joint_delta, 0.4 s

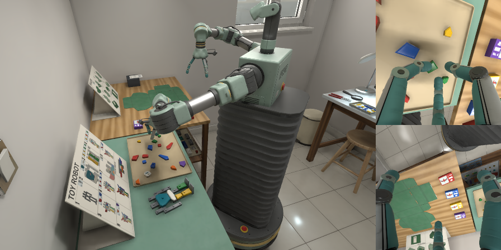R joints 102 29 -82 108 -119 124 128, 442 -102 310, 0 0 -100, 0 100 0, 142, tips 0 -82 147, 71 41 147, -71 41 147. L joints 66 63 -86 115 -149 80 39, 490 335 58, 36 2 -93, 93 5 36, 28, tips 0 22 146, 19 -11 147, -19 -11 146. Torso joints 396. Base. Camera -230 1049 748, 47 -70 -54, -83 -55 -1

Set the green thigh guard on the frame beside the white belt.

L489488499485491485501500t500500500i500500500m500500500 B500500500
